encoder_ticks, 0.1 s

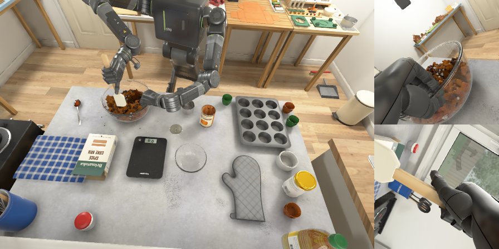R joints 119 18 -125 100 31 -71 30, 619 -126 302, 67 -70 -24, 71 70 -8, 0, tips 64 97 77, 23 43 57, 5 44 53, -12 42 46, -29 40 44. L joints 52 12 -31 62 93 -92 -74, 496 18 103, -11 -40 -91, 24 88 -42, 0, tips 15 -39 124, 19 -54 125, 2 -49 125, -12 -47 122, -27 -50 109. Torso joints 382. Base. Camera 1067 416 865, -55 -17 -82, -35 94 4
3397,2255,623,3191,2401,1238,2385,0,64,97,77,23,43,57,5,44,53,-12,42,46,-29,40,44,2637,2183,1697,2756,3108,1002,1205,0,15,-39,124,19,-54,125,2,-49,125,-12,-47,122,-27,-50,109,382,0,0,2048

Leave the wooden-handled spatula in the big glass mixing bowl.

3303,2242,625,3147,2286,1225,2438,0,64,95,79,23,45,56,6,47,53,-12,43,47,-29,41,43,2637,2183,1698,2755,3109,1004,1203,0,14,-73,106,20,-33,115,6,-37,118,-12,-45,121,-26,-49,108,383,0,0,2048
